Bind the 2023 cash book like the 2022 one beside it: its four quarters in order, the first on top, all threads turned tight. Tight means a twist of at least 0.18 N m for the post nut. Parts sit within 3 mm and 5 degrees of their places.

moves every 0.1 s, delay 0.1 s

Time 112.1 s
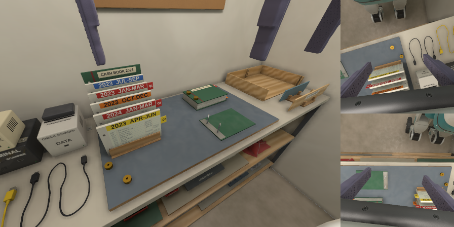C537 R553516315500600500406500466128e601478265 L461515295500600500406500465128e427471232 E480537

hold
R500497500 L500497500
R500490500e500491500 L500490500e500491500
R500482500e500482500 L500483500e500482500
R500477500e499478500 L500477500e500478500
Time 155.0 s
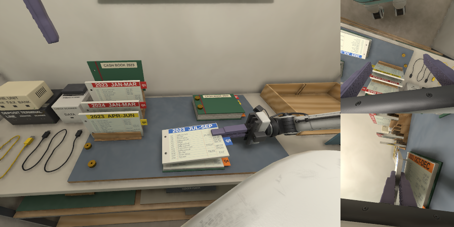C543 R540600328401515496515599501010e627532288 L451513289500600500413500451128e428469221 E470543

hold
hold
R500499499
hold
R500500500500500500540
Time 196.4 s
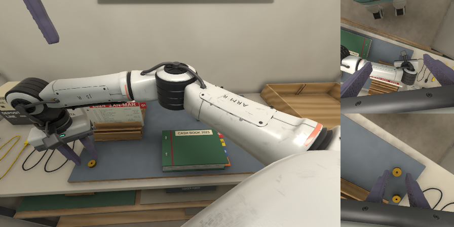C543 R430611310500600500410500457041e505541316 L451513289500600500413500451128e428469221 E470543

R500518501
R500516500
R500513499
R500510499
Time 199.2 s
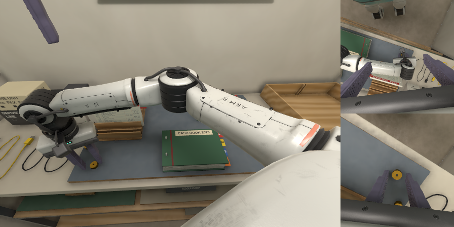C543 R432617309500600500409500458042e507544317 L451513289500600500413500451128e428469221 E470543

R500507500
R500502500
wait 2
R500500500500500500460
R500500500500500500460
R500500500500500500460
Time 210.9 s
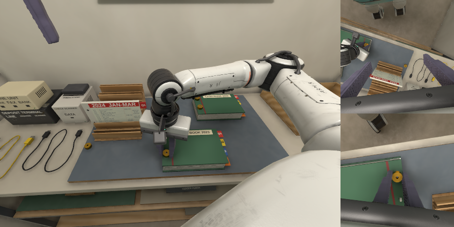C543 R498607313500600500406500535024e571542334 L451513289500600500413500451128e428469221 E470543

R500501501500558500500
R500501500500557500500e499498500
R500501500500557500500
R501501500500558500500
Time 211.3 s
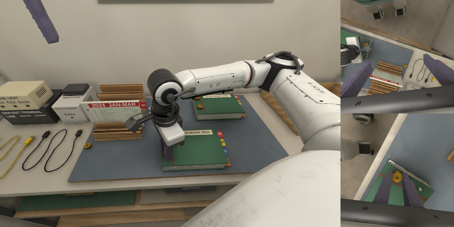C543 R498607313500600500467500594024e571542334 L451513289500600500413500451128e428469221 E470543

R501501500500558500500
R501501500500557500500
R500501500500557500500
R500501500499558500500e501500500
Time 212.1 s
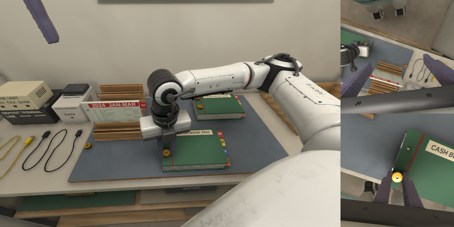C543 R498607313500600500599500514024e571543333 L451513289500600500413500451128e428469221 E470543

R500501500500557500500
R500501500500554500510
R500501500500534500500
hold
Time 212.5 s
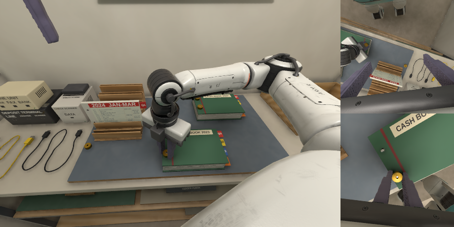C543 R499607313500600500579500438024e571543333 L451513289500600500413500451128e428469221 E470543

hold
hold
hold
R500500500500496500500
R500500500500476500500
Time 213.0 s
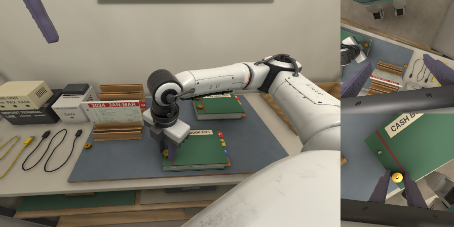C543 R499607313500600500576500435034e571544333 L451513289500600500413500451128e428469221 E470543

R500500500500454500500
R500500500500444500500
R500500500500443500500e499496500
R500500500500443500500
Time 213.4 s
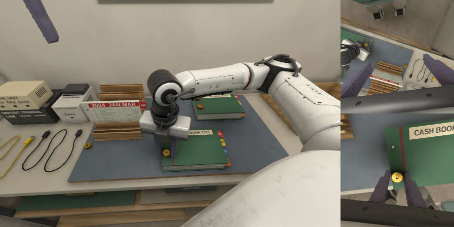C543 R499607313500600500599500488034e571544333 L451513289500600500413500451128e428469221 E470543

R500499500500442500500
R500500500500442500500
R500500500500443500500
R500500500500443500500
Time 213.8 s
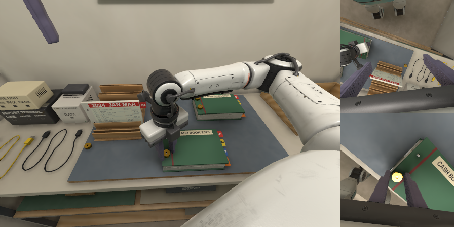C543 R499607313500600500572500569034e571543333 L451513289500600500413500451128e428469221 E470543

R500500500500443500500e500497500
R500500500499442500500
R500500500499442500500
R500500500500443500500
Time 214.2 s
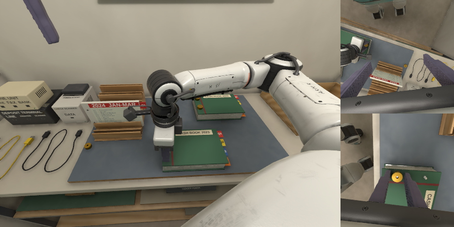C543 R499607313500600500493500600034e571543334 L451513289500600500413500451128e428469221 E470543

R500500500500443500500
R500500500500443500500e500497500
R500500500500443500500
R500500500500442500500
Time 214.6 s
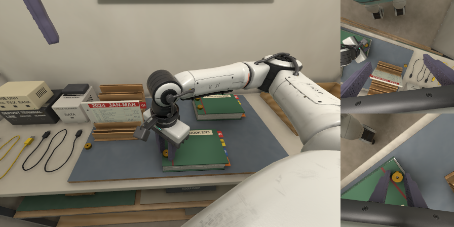C543 R499608313500600500419500558034e571543333 L451514289500600500413500451128e428469221 E470543

R500500500500442500500
R500500500500443500500
R500500500500443500500
R500500500500443500500e499497500
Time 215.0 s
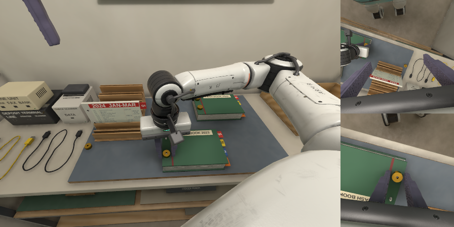C543 R499608313500600500403500474034e571543333 L451514289500600500413500451128e428469221 E470543

R500500500500443500500
R500500500500442500500
R500500500500446500466
R500500500500467500500
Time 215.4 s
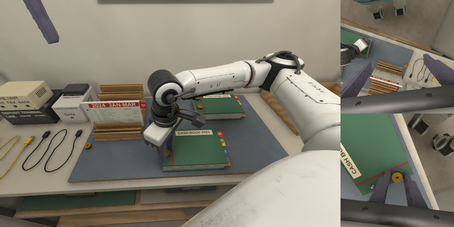C543 R499607313500600500458500409034e571542333 L451513289500600500413500451128e428469221 E470543

hold
hold
hold
hold
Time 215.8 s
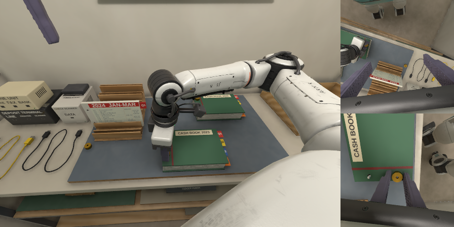C543 R498607313500600500486500401025e571542333 L451514289500600500413500451128e428469221 E470543

hold
hold
R501500500500524500500
R501500500500548499500e501497501
R500500500500556499500 Le500500500
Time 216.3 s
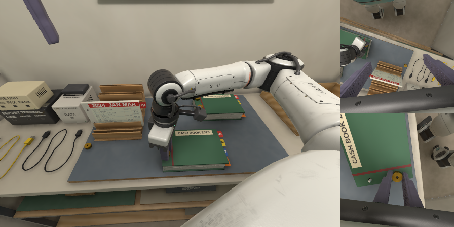C543 R499607313500600500462500408024e571542333 L451513289500600500413500451128e428468221 E470543

R500500500500558500500
R500500500500558500500
R500500500500557500500
R500500500500557500500
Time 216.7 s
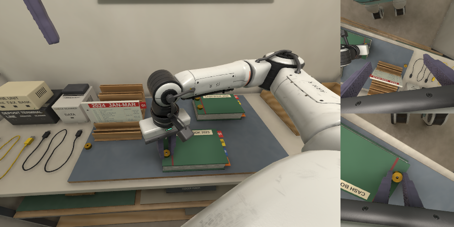C543 R498607313500600500404500470024e571541334 L451514289500600500413500451128e428469221 E470543

R500500500500558500500
R500500500500558500500
R500500500500557500500
R500500500500557500500
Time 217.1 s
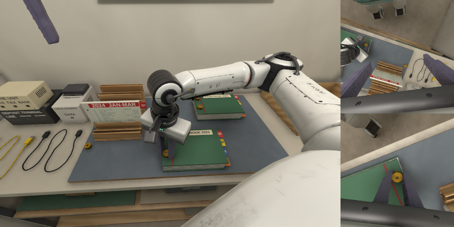C543 R499607313500600500416500555024e571542333 L451514289500600500413500451128e428469221 E470543

R500500500500558500500e499499500
R500500500500558500500
R500500500500557500500
R500500500500557500500
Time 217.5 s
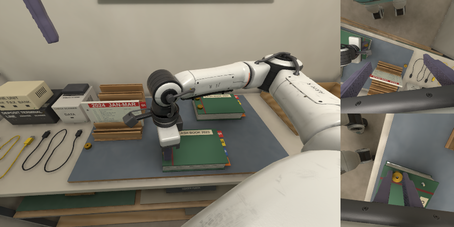C543 R499607313500600500489500599024e571543334 L451513289500600500413500451128e428469221 E470543

R500500500500557500500e500500500
R500500500500558500500
R500500500500558500500
R500500500500557500500e500500500
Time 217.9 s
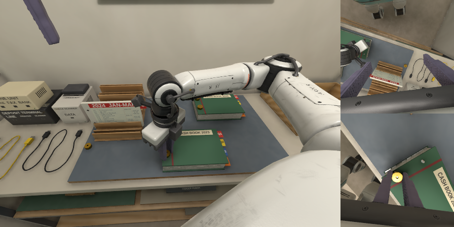C543 R499608313500600500570500572024e571543333 L451514289500600500413500451128e428469221 E470543

R500500500500557500500
R500500500500558500500
R500501501500558500500
R500501501500557500500e500500500
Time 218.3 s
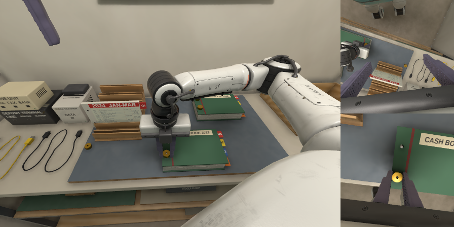C543 R499608313500600500600500492024e571544333 L451514289500600500413500451128e428469221 E470543

R500501501500553500510
R500500500500533500500
R500500500500512500500
hold
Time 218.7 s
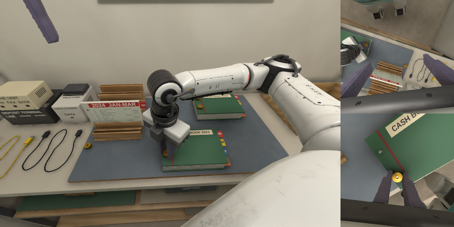C543 R498607313500600500576500436024e571544333 L451513289500600500413500451128e428469221 E470543

hold
hold
R501501500500496500500
R501501500500475500500
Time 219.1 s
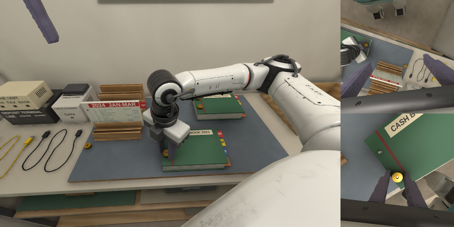C543 R498607313500600500577500436034e571544333 L451513289500600500413500451128e428469221 E470543

R500500500500453500500
R500499500500445500500e499497500
R500500500500443500500
R500500500500442500500
